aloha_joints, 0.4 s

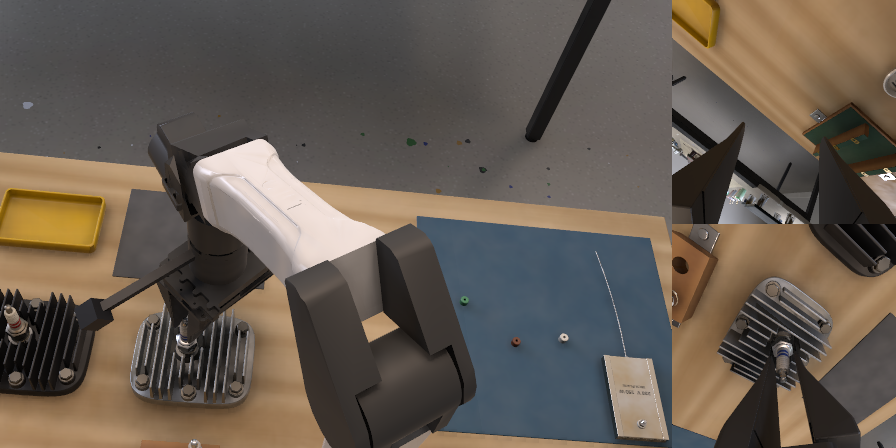R joints 36 1 115 63 90 75, 250 -111 70, 1 1 -100, 64 77 1, 21. L joints -17 -17 123 48 72 15, 328 316 120, 49 -17 -85, -36 85 -38, 75. Camera -124 -212 832, 57 -5 -82, 9 -99 12
[-0.299, -0.292, 2.140, 0.834, 1.256, 0.257, 1.00, 0.621, 0.021, 2.006, 1.101, 1.566, 1.314, 0.28]

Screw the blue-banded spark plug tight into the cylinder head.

[-0.299, -0.292, 2.140, 0.834, 1.256, 0.257, 1.00, 0.696, 0.134, 1.884, 1.112, 1.567, 0.503, 0.28]
